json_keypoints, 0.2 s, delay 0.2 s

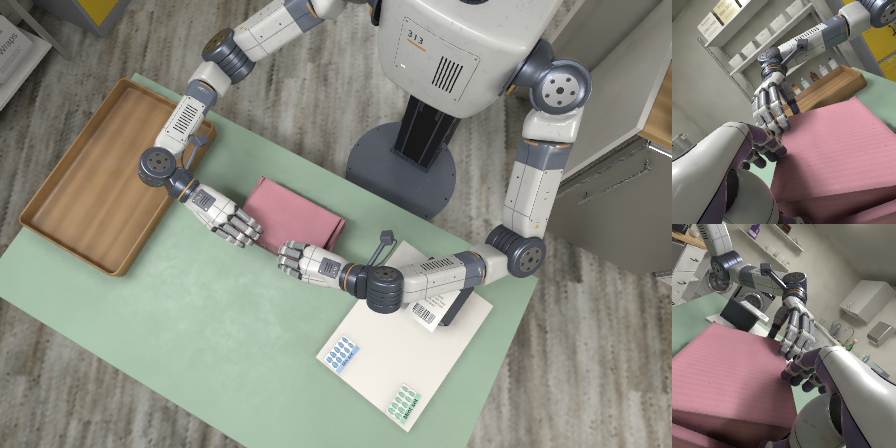R 584 -180 111, -2 48 -88, 4 88 48, 70, tips 14 9 125, 21 93 126, 5 94 126, -13 94 122, -28 94 107. L 570 -22 111, 8 -47 -88, -21 85 -48, 71, tips 15 -8 125, 21 -93 126, 5 -94 126, -12 -93 122, -28 -93 108. Base. Camera 650 124 1055, -19 -13 -97, -56 83 -1
{"right": {"points": [586.5, -237.2, 216.3, 582.8, -219.0, 89.5, 586.1, -140.3, 132.5], "thumb": [14.0, 8.6, 124.8], "index": [21.1, 92.9, 125.7], "middle": [5.1, 93.8, 125.9], "ring": [-12.7, 93.8, 122.0], "little": [-28.0, 94.3, 107.2]}, "left": {"points": [560.5, 34.3, 216.1, 560.3, 16.5, 89.0, 579.0, -61.3, 132.5], "thumb": [15.1, -7.7, 125.2], "index": [20.7, -93.1, 125.5], "middle": [5.0, -94.3, 126.0], "ring": [-12.3, -93.3, 122.1], "little": [-27.5, -93.2, 107.5]}, "base": [0.0, 0.0, 0.000]}

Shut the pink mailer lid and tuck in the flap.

{"right": {"points": [590.2, -239.3, 207.2, 587.7, -231.1, 78.8, 590.5, -147.0, 117.6], "thumb": [12.6, 5.9, 125.5], "index": [21.1, 95.3, 125.7], "middle": [6.9, 94.3, 126.7], "ring": [-12.7, 96.2, 122.0], "little": [-27.8, 97.2, 106.8]}, "left": {"points": [566.6, 37.5, 206.0, 565.2, 31.0, 76.7, 583.4, -55.5, 117.4], "thumb": [14.0, -0.4, 124.5], "index": [20.7, -95.6, 125.5], "middle": [5.9, -94.6, 126.6], "ring": [-12.3, -95.7, 121.1], "little": [-28.0, -97.0, 106.5]}, "base": [0.1, 0.0, 0.000]}
